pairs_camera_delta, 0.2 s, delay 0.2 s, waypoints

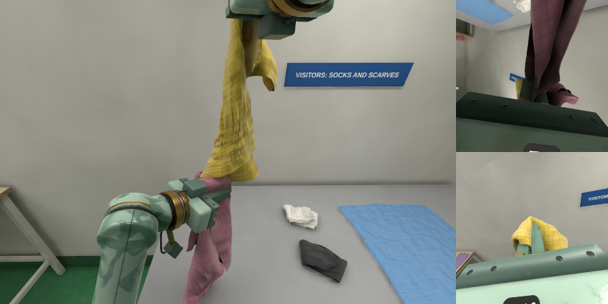R 34 -213 291, -23 -36 90, 97 -10 21, 2. L -11 94 442, 66 -7 75, -71 -40 58, 3. Base. Head 0 30. Camera 815, 0 -87 -50

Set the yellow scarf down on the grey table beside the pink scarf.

R: position x=-7 y=+20 z=-4 rotation rx=-2.3 ry=-1.9 rz=-1.7 grip=+3 | L: position x=-12 y=+21 z=-10 rotation rx=-4.5 ry=+1.6 rz=+2.1 grip=-3 | base forward=+0 left=+0 turn_left=+0.0 | head pan=+0.0 tilt=+0.5
